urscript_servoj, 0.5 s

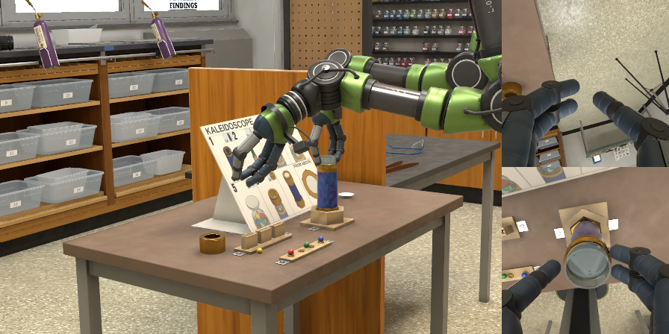R joints -7 19 78 39 -91 100, 582 -93 177, 0 0 -100, 0 -100 0, 51, tips 0 -34 145, 12 33 147, -12 34 147. L joints 18 -22 123 -52 -61 -91, 410 423 238, 47 29 -84, -2 95 31, 14, tips 0 17 145, 12 -14 147, -12 -15 147. Torso joints 815. Base. Camera -581 1553 540, 64 -74 -19, -76 -65 -2
servoj([-0.1146, 0.3325, 1.3688, 0.6879, -1.5942, 1.7428]) # right
rq_move(152) # right
set_thumb([0.000, -0.034, 0.145]) # right
set_index([0.012, 0.033, 0.147]) # right
set_middle([-0.012, 0.034, 0.147]) # right
servoj([0.3055, -0.3910, 2.1516, -0.9040, -1.0634, -1.5811]) # left
rq_move(226) # left
set_thumb([0.000, 0.017, 0.145]) # left
set_index([0.012, -0.014, 0.147]) # left
set_middle([-0.012, -0.015, 0.147]) # left
set_torso([0.815])
set_base([0.000, 0.000, 0.0000])

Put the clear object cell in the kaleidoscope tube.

servoj([-0.1149, 0.3289, 1.4132, 0.6945, -1.6256, 1.7590]) # right
rq_move(185) # right
set_thumb([0.000, -0.023, 0.145]) # right
set_index([0.012, 0.022, 0.147]) # right
set_middle([-0.012, 0.022, 0.147]) # right
servoj([0.3064, -0.3919, 2.1521, -0.9039, -1.0624, -1.5813]) # left
rq_move(227) # left
set_thumb([0.000, 0.016, 0.145]) # left
set_index([0.012, -0.015, 0.146]) # left
set_middle([-0.012, -0.015, 0.146]) # left
set_base([0.000, 0.000, 0.0001])
